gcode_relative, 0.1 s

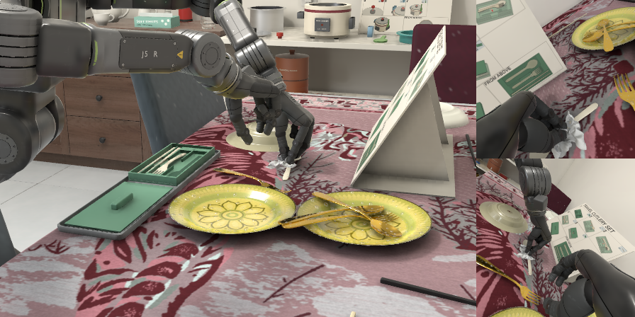R 475 -207 878, 17 18 -97, 66 71 25, 25, tips 15 27 124, 24 67 125, 6 67 125, -10 40 66, -21 39 59. L 547 -31 771, -10 -14 -99, -94 34 5, 0, tips 19 -41 125, 26 -51 126, 5 -42 123, -10 -43 58, -22 -41 52. Base. Camera 479 -1302 1197, -3 95 -32, 100 3 -1

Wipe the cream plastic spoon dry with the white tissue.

T1 G91 G1 X0.0 Y0.0 Z0.0 A0.0 B0.0 C0.0 S25.7
T2 G91 G1 X-1.1 Y-6.3 Z-0.6
